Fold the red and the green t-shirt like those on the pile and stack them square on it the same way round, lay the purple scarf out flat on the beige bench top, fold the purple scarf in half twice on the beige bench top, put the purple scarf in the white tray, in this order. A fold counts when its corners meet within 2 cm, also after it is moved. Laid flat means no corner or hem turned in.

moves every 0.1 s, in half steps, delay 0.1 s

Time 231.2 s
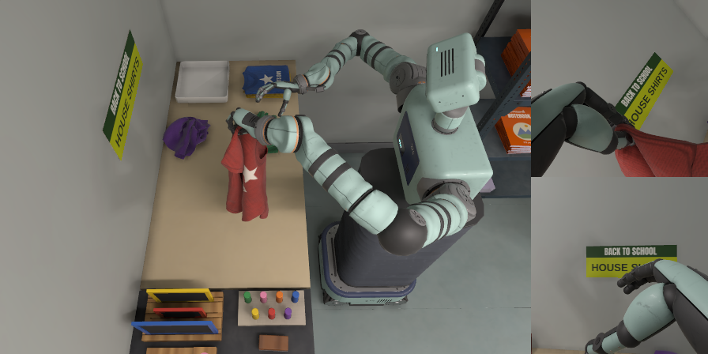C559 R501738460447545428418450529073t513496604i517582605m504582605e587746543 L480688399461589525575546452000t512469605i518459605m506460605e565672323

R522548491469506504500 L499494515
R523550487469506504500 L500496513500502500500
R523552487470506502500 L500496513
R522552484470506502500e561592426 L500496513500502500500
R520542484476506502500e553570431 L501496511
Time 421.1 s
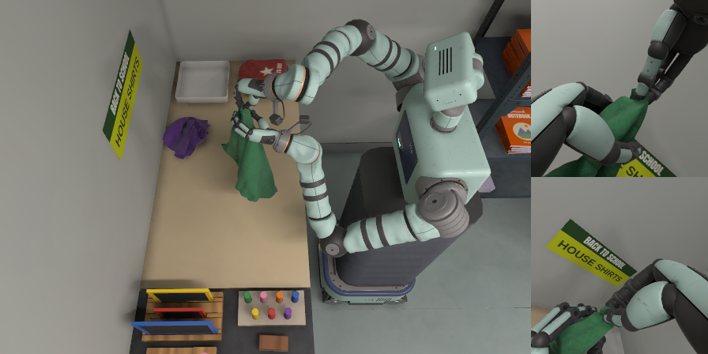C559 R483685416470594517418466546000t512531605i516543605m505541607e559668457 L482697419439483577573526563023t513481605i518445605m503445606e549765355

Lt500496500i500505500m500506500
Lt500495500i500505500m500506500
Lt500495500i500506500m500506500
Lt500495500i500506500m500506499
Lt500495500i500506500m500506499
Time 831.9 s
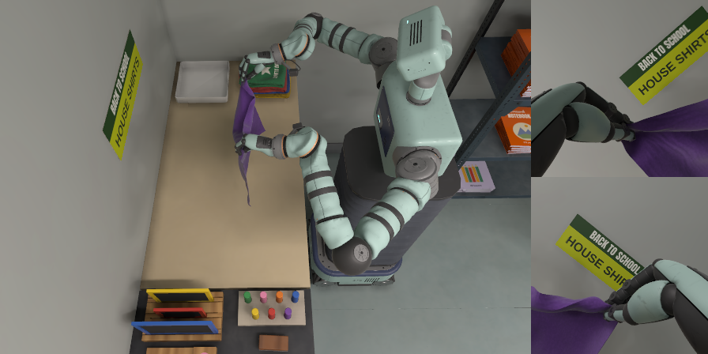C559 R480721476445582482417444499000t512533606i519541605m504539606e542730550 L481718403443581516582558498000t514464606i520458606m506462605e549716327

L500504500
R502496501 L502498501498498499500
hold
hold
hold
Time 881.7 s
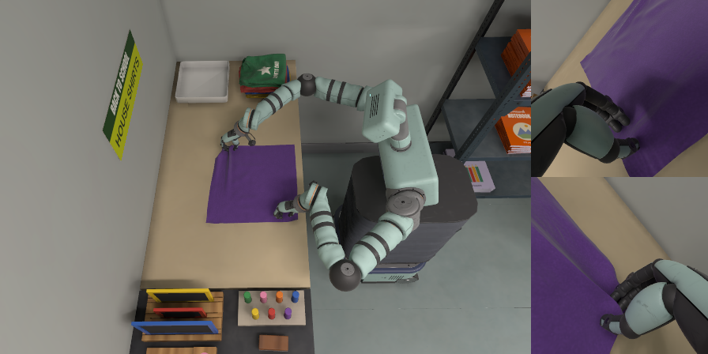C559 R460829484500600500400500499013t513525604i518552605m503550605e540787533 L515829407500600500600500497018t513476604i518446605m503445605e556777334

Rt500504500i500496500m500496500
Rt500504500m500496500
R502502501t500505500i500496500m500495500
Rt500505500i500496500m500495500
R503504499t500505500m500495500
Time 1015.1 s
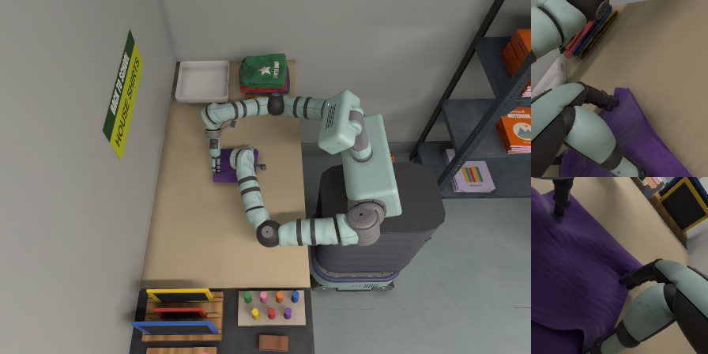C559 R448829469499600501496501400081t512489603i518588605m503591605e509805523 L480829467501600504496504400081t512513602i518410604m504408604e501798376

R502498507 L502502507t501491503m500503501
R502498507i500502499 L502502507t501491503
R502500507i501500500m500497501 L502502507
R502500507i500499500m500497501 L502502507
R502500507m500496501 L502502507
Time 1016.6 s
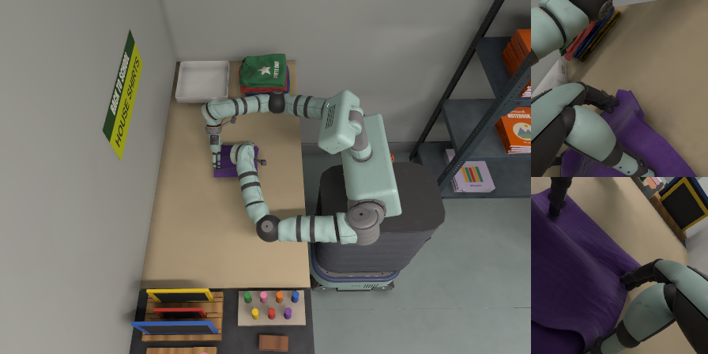C559 R448829473499600501496501400081t512489603i518589604m503589605e510804525 L481829472501600504496504400081t513508604i518410604m504411605e501797379

Ri500501500m500498500 Lt500499500
hold
hold
Rm500499500
hold
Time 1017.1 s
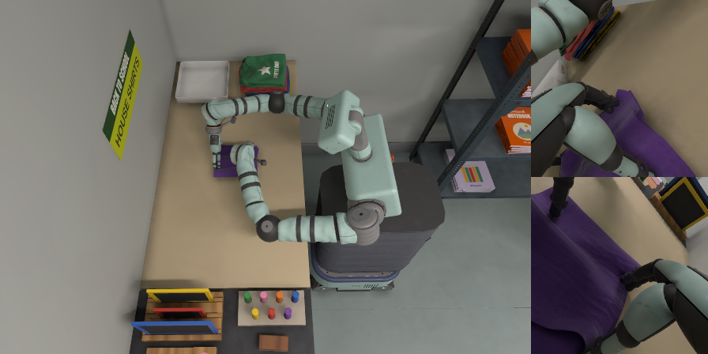C559 R448829473499600501496501400081t512489603i518590604m504589606e510804525 L480829472501600504496504400081t513509603i518410604m504411605e501797380

Rm501500500
Rm501500501
Lt500498500
hold
hold
Lt500498500
Rm500501500 Lt500498500
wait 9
Rm500501499
hold
hold
hold
hold
hold
Rm500500501
Rm500499501
hold
hold
hold
hold
hold
hold
hold
Lm499499500
hold
hold
hold
Lm501501500
hold
hold
hold
L503498499
R502490501 L503492499
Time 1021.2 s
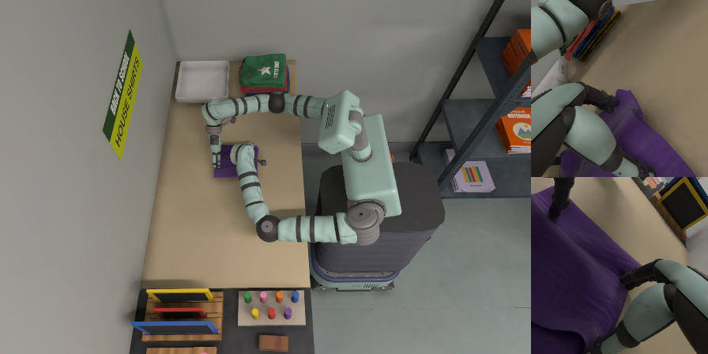C559 R448829473499600501496501400081t512489603i518590604m504590605e510804525 L480829472501600504496504400081t513507603i518410604m504410605e501797379

R502482501m499499500 L503484499
R503474499m500499500 L503474499t500501500
R503468497500502500500 L503468497t500503500
R504468499500504500500m500501500 L504466499499498502500t499504500
R505468504500508500500 L504470501497494501500
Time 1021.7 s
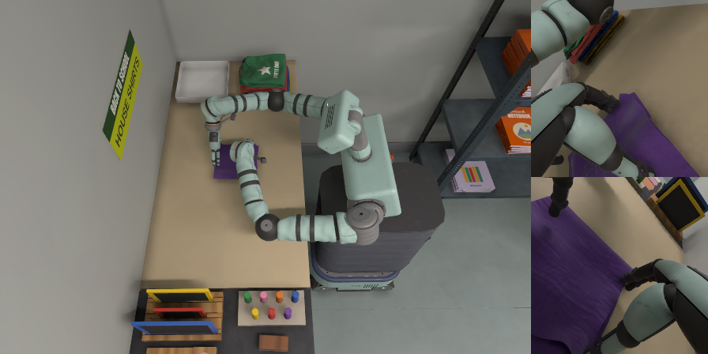C559 R448823473500600501495501400081t512489603i518590604m503589605e509802526 L481824472501600504496504400081t513508603i518410604m504410605e501795379

R505470510500510500500 L504472501497494501500
R504472512500510500500 L503472503497494501500
R505472516498510499500 L504472506498494499500
R508474520498508499500 L506474506498494499500
R507480515500506500500 L506478506497494501500
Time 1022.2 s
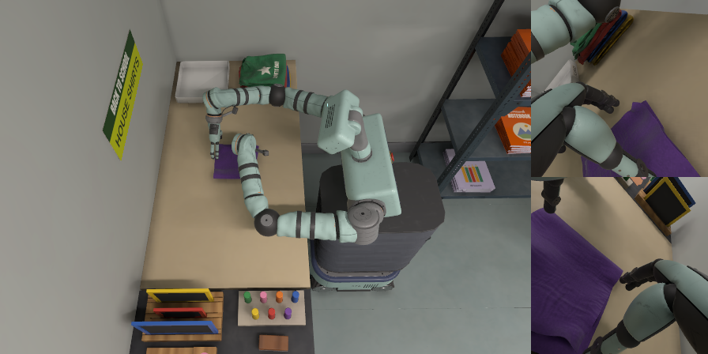C559 R449816477500600501486501401081t512489603i518590604m503590605e510798529 L481817474500600502502502400081t512511603i518410604m504410605e500789381

R504486512500506500500 L505484504
R504490506
hold
hold
B500501500
B497509500
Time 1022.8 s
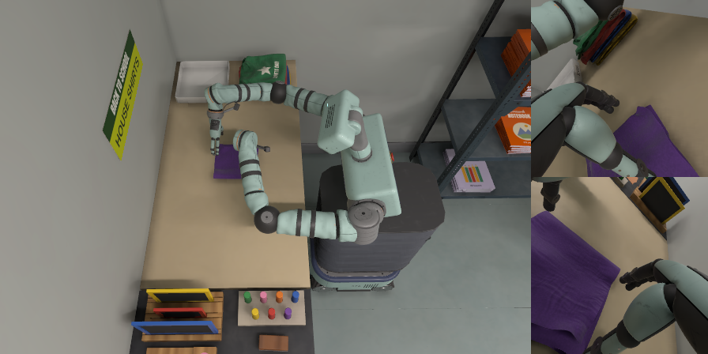C559 R449814480500600500483500402081t512489603i518590604m503590605e512796532 L481814474499600501504501400081t512511603i518410604m504410605e500786382

B491522499
B488530499
B489529500
B493518500
hold
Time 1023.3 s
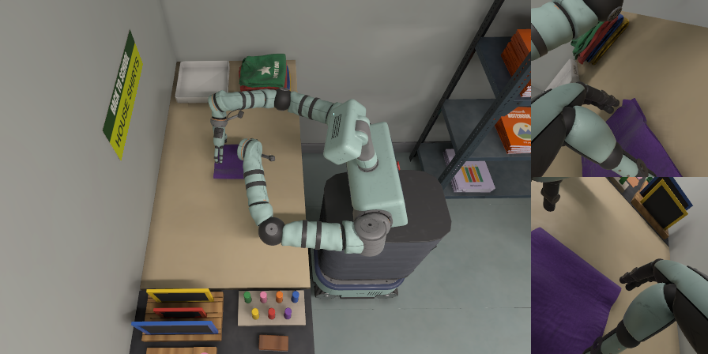C559 R455813466500600501482501402081t512489603i518590604m503590605e517796520 L487814461499600502503502400081t512511603i518410604m504410605e505786370

hold
L498502512498500499500
L503494497
hold
R504494493
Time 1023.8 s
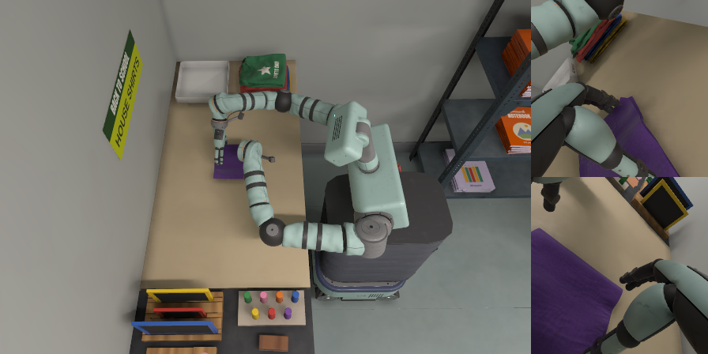C559 R454814468500600500482500402081t512489603i518590604m503590605e517797520 L486815463500600500503500400081t512511603i518410604m504410605e505786370

hold
hold
hold
Rt500502501i500499500m500499500 Lt500498501i500501500
Rt500512502i500494501m500494500 Lt500489501i500506501m500506500
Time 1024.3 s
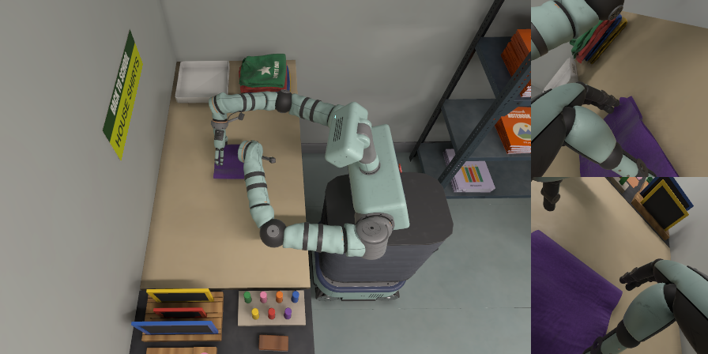C559 R454814468500600500482500402081t512489603i518589604m503590605e517797520 L486814462500600501503501400081t512511603i518411604m504410605e505786370

Rt500517501i500489501m500488500 Lt500484501i500511501m500512500
Ri500485501m500488500 Lt500488501i500515501m500512500
Rt500510500i500487500m500488500 Lt500492500i500513500m500512500
Rt500505500i500488500m500488500 Lt501496499i500512500m500512500
Rt500507500i500496500m500489500 Li500512500m500512500
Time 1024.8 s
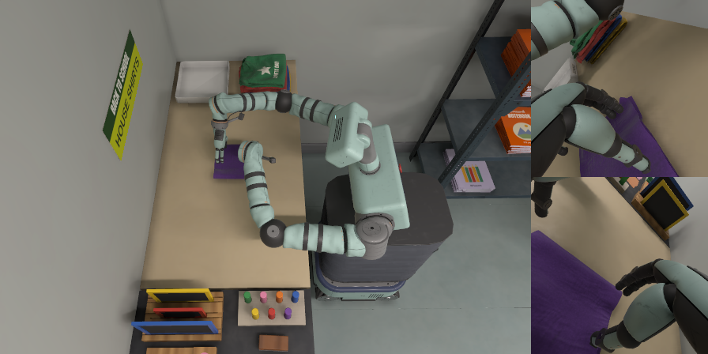C559 R454814468500600500482500402055t512506604i518573605m503575605e517797520 L486814462500600501503501400056t512495606i518427605m504425605e505786370

Ri500495500m500495500 Lt500494499i500512500m500512500
Rt500501500i500499500m501500500 Lt500489500i500511500m500512500
Rt501506500i500494500m500499500 Lt500488500i500506500m500505500
Rt500501500i500498500m500498500 Lt500489500i500504500m500505500
Rt500506500i500496500 Lt500499500i500503500
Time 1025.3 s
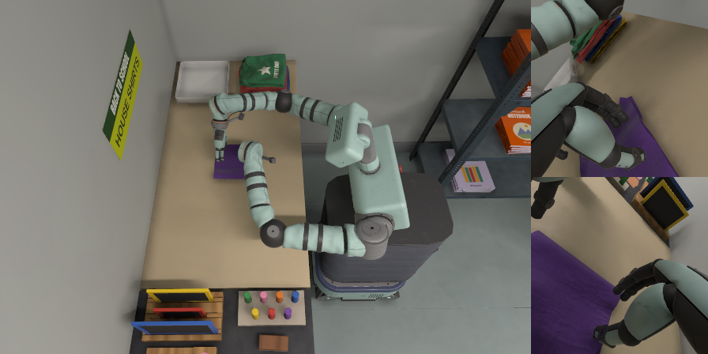C559 R454814468500600500482500402044t513512605i518567605m504569605e517797520 L486814462500600501503501400033t513486605i518442605m504440605e505786370

Rt500499500i500501500m500498500 Lt500494499i500507499m500506499
Ri500501500 Lt500497500i501500500m500502500
Lt500494499i500502499m500502499
Lt501488497i500505498m500503499
Lt500499500i500498500m500499500
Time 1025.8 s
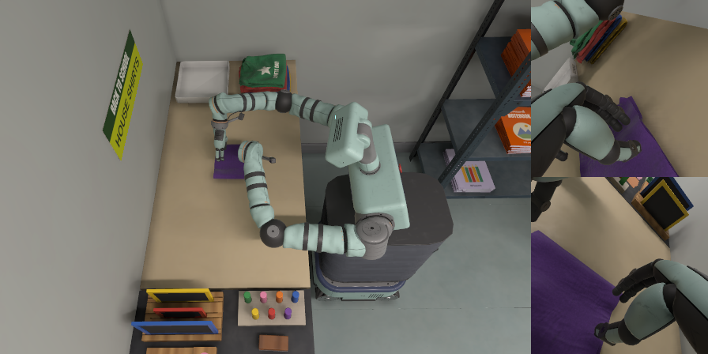C559 R454814468500600500482500402040t513513605i518566605m503566605e517797520 L486814462500600501503501400021t513479604i518445605m504444605e505786370

hold
hold
hold
hold
R501496504497500501500 L501498504
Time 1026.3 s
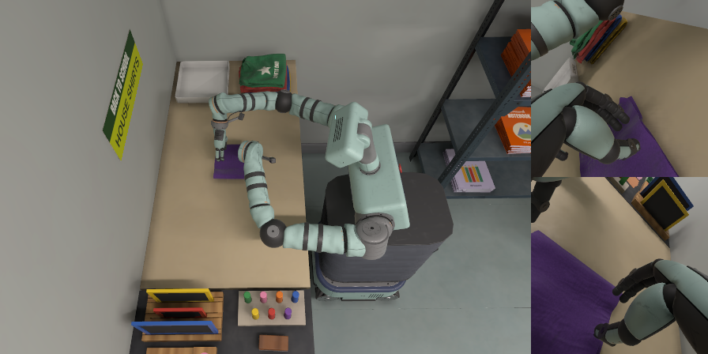C559 R454814468500600500482500402040t513513605i518566605m503566605e517797520 L486814462500600501503501400021t513478604i518444605m504443605e505786370

R497496514496500501500 L499498515
R496498524493498502500 L497498522498502499500
R494500530491498501500 L495498528
R493500532489498502500 L497500533497502501500
R496500530489498502500 L497500533
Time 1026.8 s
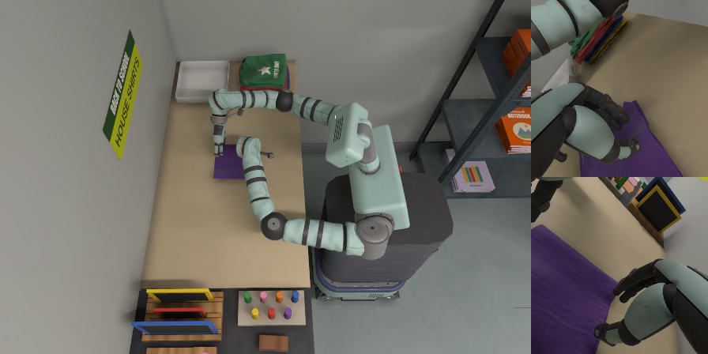C559 R452814473499600494483494402040t513513605i518566605m503566605e518797521 L485815468500600499502499400021t513478604i518444605m504443605e506785376

R499502527489498502500 L497502528
R498502525489498502500 L497504527498502499500
R499502523489498502500 L500504525
R502502520489498502500 L500504523497502501500
R504506518487498502500 L501508522497500501500
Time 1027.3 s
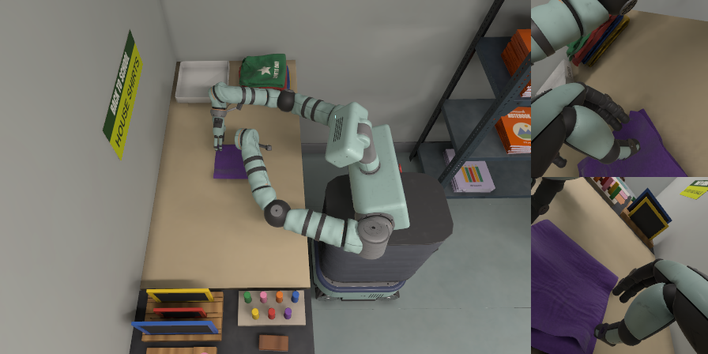C559 R451816481497598481486481403040t513513605i518566605m503566605e521801524 L484817477500600497500497400021t513478604i518444605m504443605e509784389

R506508519485496501500 L503512522496500501500
R507512517482496502500 L504518520493500502500
R506516513482498502500 L505524516493500502500
R506518506487500502500 L505526510
R504518499 L504526506
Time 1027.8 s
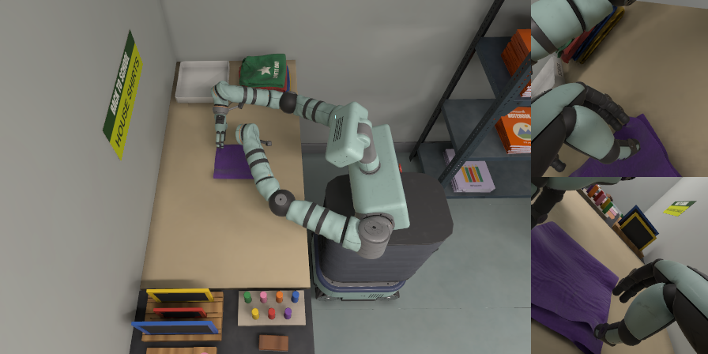C559 R452820485496594467489467406040t513513605i518566605m503566605e523805526 L484822483500600492500492400021t513478604i518444605m504443605e512785397

R504516495 L506522502500500500500
R504512495 L504514499
R504506495 L504508499
hold
hold
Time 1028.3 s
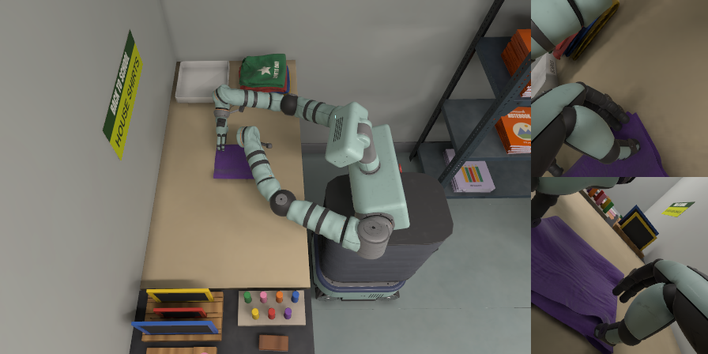C559 R452824485496594466489466407040t513513605i518566605m503566605e524808526 L484828484500600491500491400021t513478604i518444605m504443605e513788398

hold
hold
hold
L504496495
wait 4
L503498497
L503502497
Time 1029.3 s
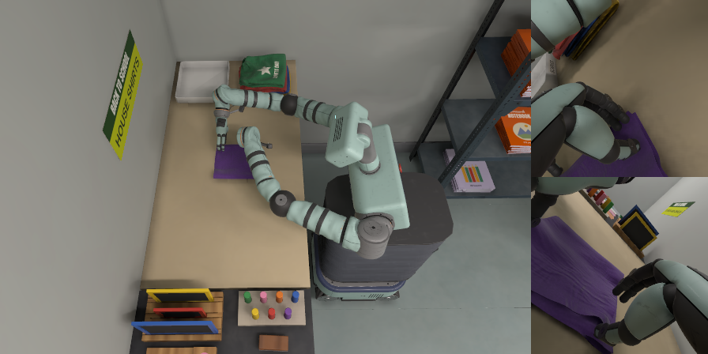C559 R452824485496594466489466407040t513513605i518566605m503566605e524808526 L484828483500600491500491400021t513478604i518444605m504443605e513788398

L501502496
L503500497
L503502497
hold
Lm499499501
hold
Li499499501
hold
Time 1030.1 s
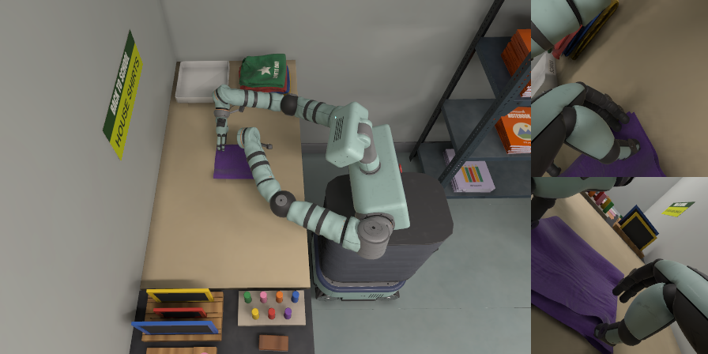C559 R452824484496594466489466407040t513513605i518566605m503566605e524808526 L485828483500600492500492400021t513478604i517444605m503444605e513789398

R501500498
R501502496
R502504494
R503506492 Li501498500
R501504490
R502500488 Lm501498501
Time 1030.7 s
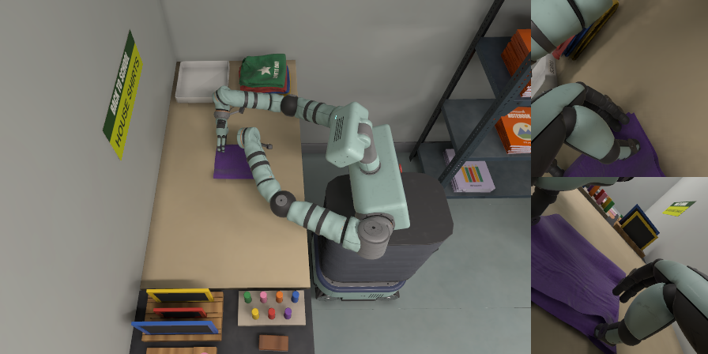C559 R452825484496594466489466407040t513513605i518566605m503566605e524809525 L485828483500600492500492400021t513478604i517444605m503444605e513789398

R502498488
R500498487
R501498485
R501496485 Li500498501
R500496487
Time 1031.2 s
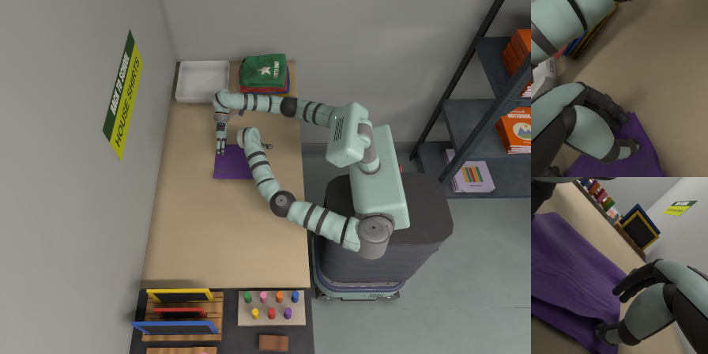C559 R452826481496594466489466407040t513513605i518566605m503566605e524810524 L484828483500600492500492400021t513478604i518444605m504444605e513789398

R500496487
R502496488
R503496491 Lm499498501
R502496494
hold
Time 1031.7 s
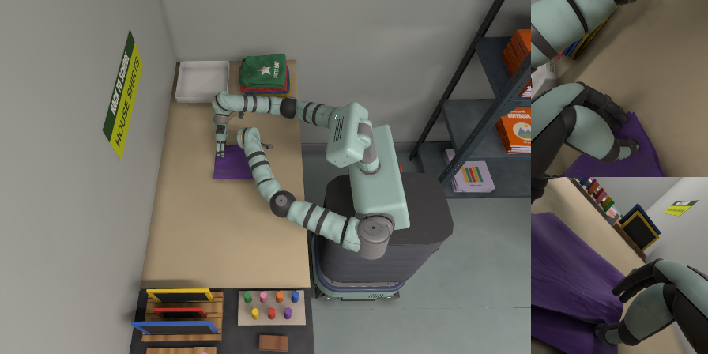C559 R452826478496594466489466407040t513513605i518566605m503566605e523811523 L485828483500600492500492400021t513478604i518444606m504443605e513789398

hold
hold
R501496496498498499500
R501494496 Li500497500
R503492497496500501500
R503490497493500502500 Lm500498501
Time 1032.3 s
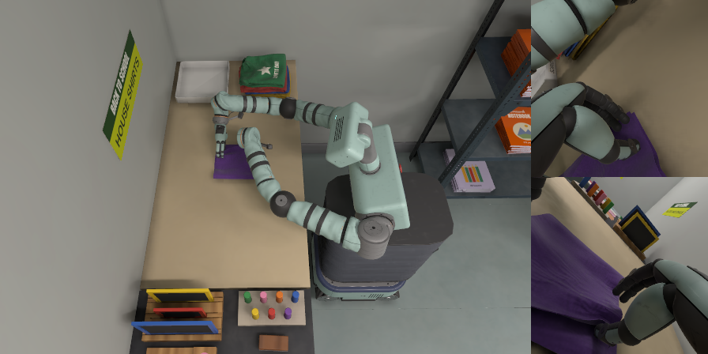C559 R452825477496594465489465407040t513513605i518566605m503566605e523810523 L485828483500600492500492400021t513478604i518444606m503443605e513789398

R501488496493500502500
R501488496494500500500
R503490499494500500500
R503490499495500502500
R501490498495500502500
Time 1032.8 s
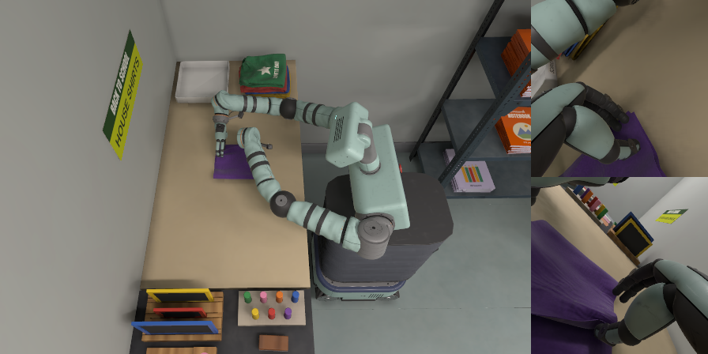C559 R452823477496591459490459409040t513513605i518566605m503566605e523811523 L485828483500600492500492400022t513478604i518443605m503443605e513789398

R501490498494500500500 Li500498501m500497501
R503490499
R503492499497500501500
Li500498500
hold
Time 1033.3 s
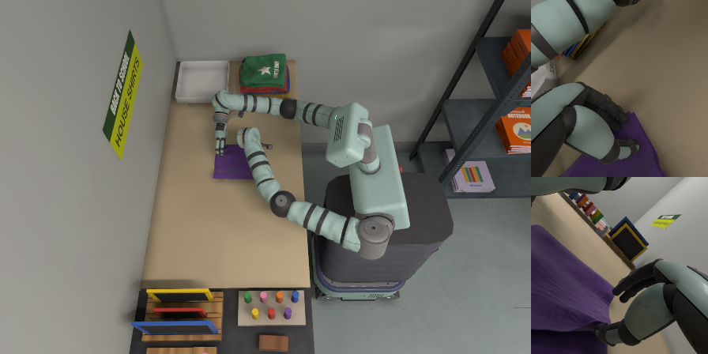C559 R452821476495589455490455411040t513513605i518566605m503566605e523811523 L485828483500600492500492400022t513478604i518443606m503443605e513789398

hold
Li500499500
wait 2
R501498503 Li500499501
R502500507
R503500510
R504502512
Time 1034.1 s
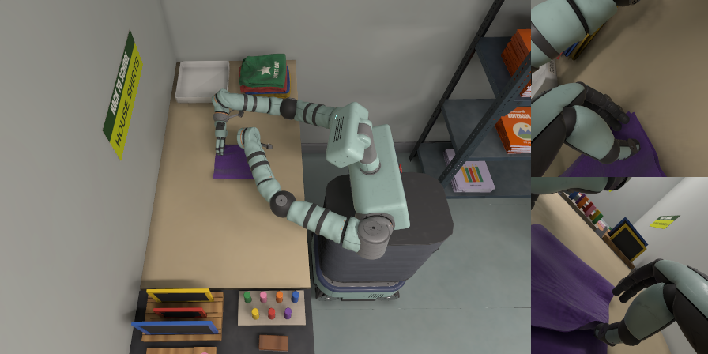C559 R452822478495589455490455411040t513513605i518566605m503566605e523811523 L485828483500600492500492400022t513478604i518443606m503443605e513789398

R505504510501502498500
R503506510
R504506508500500500500
R504506508
R502506505
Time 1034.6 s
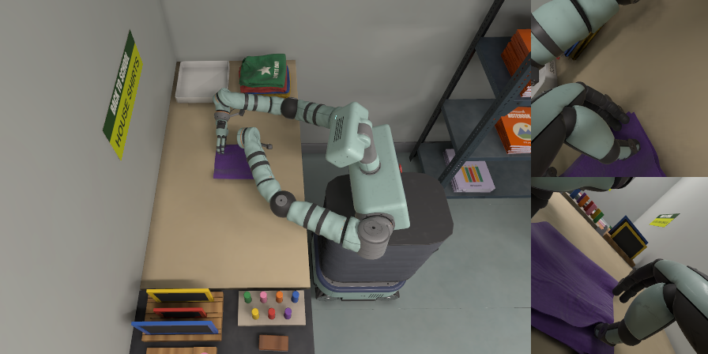C559 R452824481495589455489455411040t513513605i518566605m503566605e525812524 L485828483500600492500492400022t513478604i518443606m503443605e513789398

R503504503
hold
R503498499 Li500498500
Lm500498501
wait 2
R501498496
R502500494
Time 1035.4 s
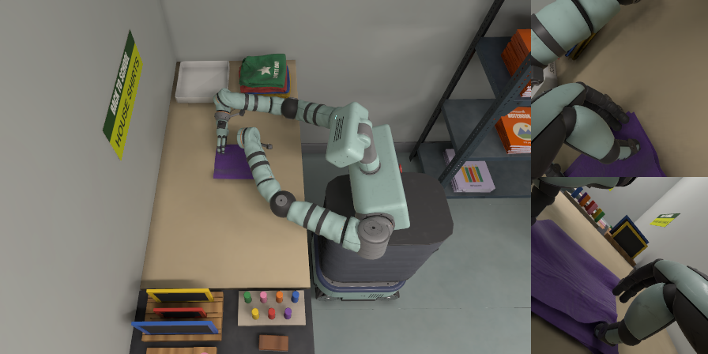C559 R452825482495589455489455411040t513513605i518566605m503566605e525813524 L485828483500600492500492400022t513478604i518443605m503443605e513789398

R503500491
R501498490
R501498490
R502498488
R502496488
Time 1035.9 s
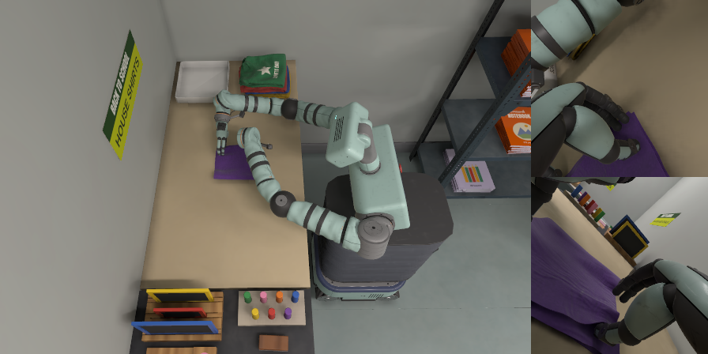C559 R452826479495589455489455411040t513513605i518566605m503566605e525813524 L485828483500600492500492400022t513478604i518443605m503443605e513789398

R501496490 Li501499500
R501498492
R501498492
hold
hold
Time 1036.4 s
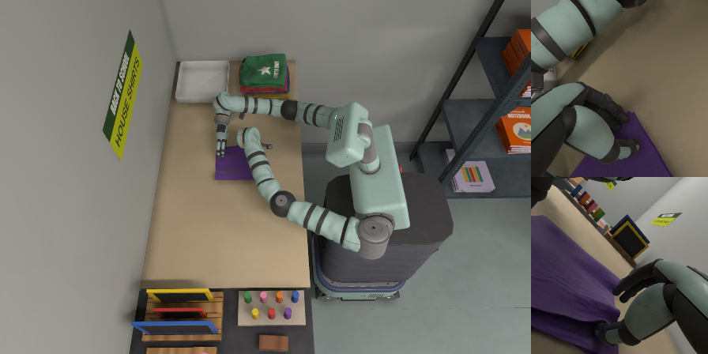C559 R452826477495589455489455411040t513513605i518566605m503566605e525814523 L485828483500600492500492400022t513478604i518443605m504443605e513789398

Li500499500
hold
R503496499 Li499499501
R503494499498500499500
R503490497497498501500
R501486496497498501500
R501486496
R501488496498500499500
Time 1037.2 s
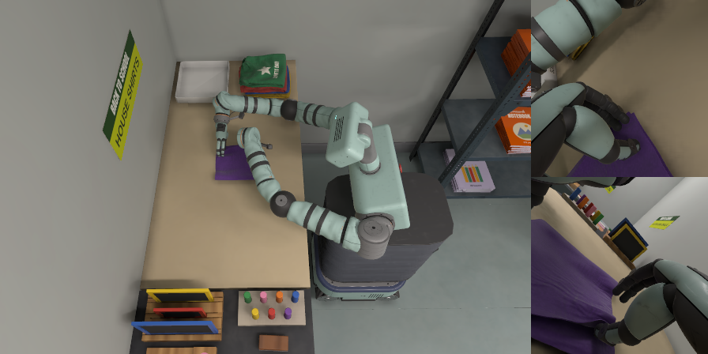C559 R452824477495588454490453412040t513513605i518566605m503566605e524813523 L485828483500600492500492400022t513478604i517443606m503443605e513789398

R501490498
R501492498 Li500499500
hold
hold
hold
R504498501t500505500i500495500m500495500
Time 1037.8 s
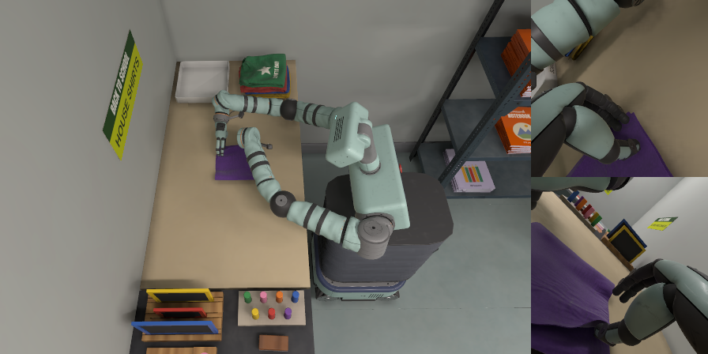C559 R452823477495588453490453412040t513513605i518566605m503566605e524813523 L485828483500600492500492400022t513478604i518443605m503443605e513789398

R503500503
R503500503t500505500i500495500m500495500
R503500503499502502500t500504500i500495500m500495500
Rt500504500i500495500m500495500
R503498503t500504500i500495500m500495500
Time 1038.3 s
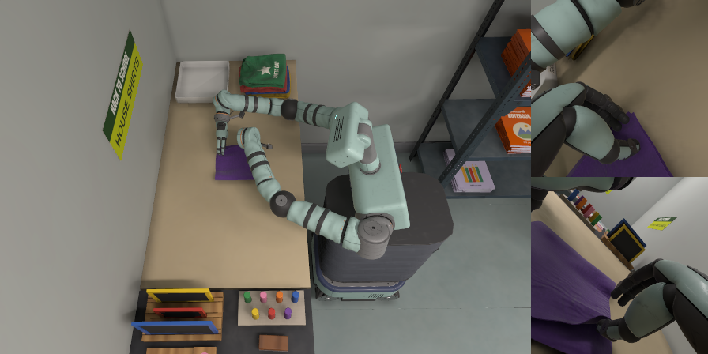C559 R452823478494588453490452413028t513518605i518559605m503559605e525813523 L485828483500600492500492400022t513478604i518443605m503443605e513789398

R502500505t500504500i500494500m500495500
Rt500505500i500495500m500495500
R501500503t500505500i500494500m500495500 Li501499500
R503500503t500505500i500494500m500494500 Lm500497501
R503500503502500501500t500505500i500494500m500494500
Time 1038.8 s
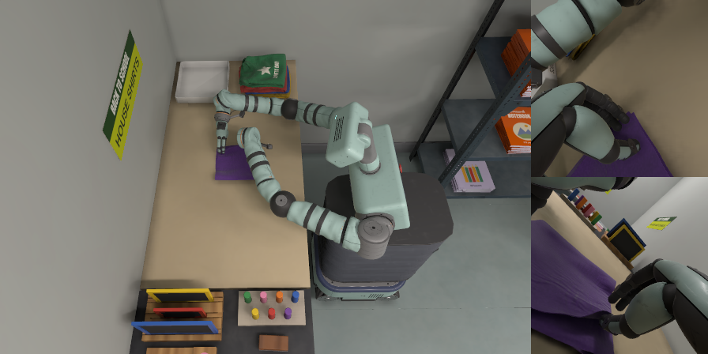C559 R452824479494588453490452413014t513525605i517551606m504552606e525813524 L485828483500600492500492400022t513478604i518443605m503443605e513789398

R503498503t499505500i500494500m500494500 Li500499500
R503498503t499505500i500494500m500494500
R503500503t500505500i500494500m500494500
Rt500505500i500493499m500494500
Rt500506499i500494498m500494499
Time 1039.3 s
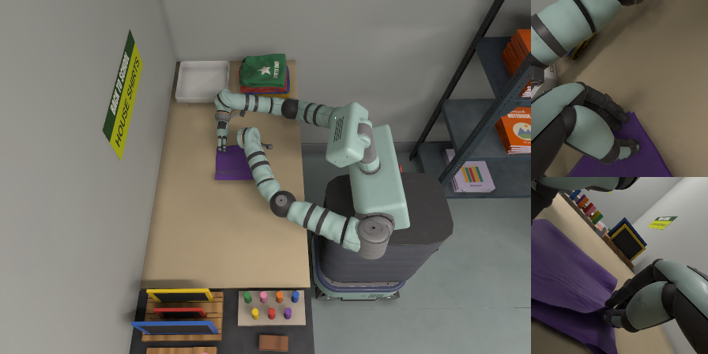C559 R453825481494588453490453412000t513531605i518543606m503543606e525813524 L485828483500600492500492400022t513478604i518443605m504443605e513789398

Rt500507500
Rt500507498m500496498
Rt501515495i499492497m501493497
Rt502523490i498487494m501490495 Li499499501
Rt503526489i498486493m501489495
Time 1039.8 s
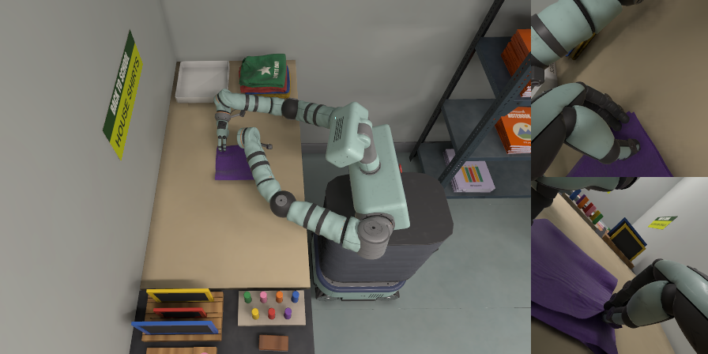C559 R453825481494588453490453412000t512531606i518539605m503541606e525813524 L485828483500600492500492400022t513478604i518443605m504443605e513789398

hold
hold
Ri498486493m500490494
Li500499500
hold
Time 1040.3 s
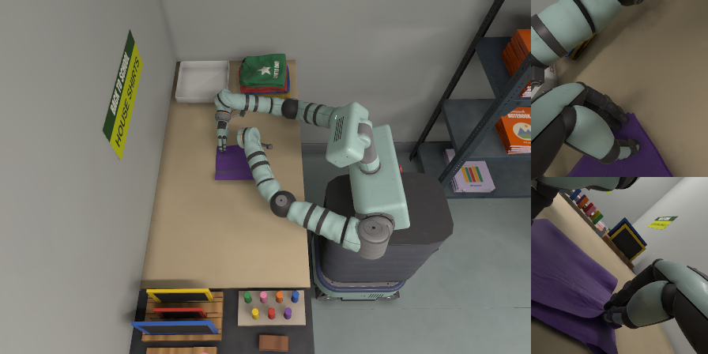C559 R453825480494588453490453412000t513532606i518539604m504540607e525813524 L485828483500600492500492400022t513478604i517443606m503443605e513789398

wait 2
Li501499500
hold
R502496501
R501496504503500499500
R500494506504500499500
R499494508504500499500
